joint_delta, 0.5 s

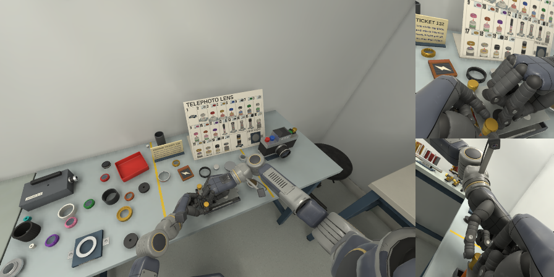R joints 45 39 -78 67 110 -82 -93, 393 -47 70, -21 51 -84, -17 82 54, 0, tips 21 43 80, 19 37 120, 6 43 74, -10 40 66, -22 39 60. L joints 17 -23 -29 104 35 -33 12, 387 -32 69, 14 -80 -59, -99 -17 0, 10, tips 15 -29 125, 16 -64 125, 6 -43 74, -10 -40 66, -21 -39 60. Torso joints 689. Base. Camera 113 -16 703, 70 -8 -71, -11 -99 0

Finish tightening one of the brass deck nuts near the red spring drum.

R490493498502500513500500t500501499i493540508m500499500r500500501l500500500 L498500506501507498495490t504462482i507537480m500500497r500500497l501500497 B500500500
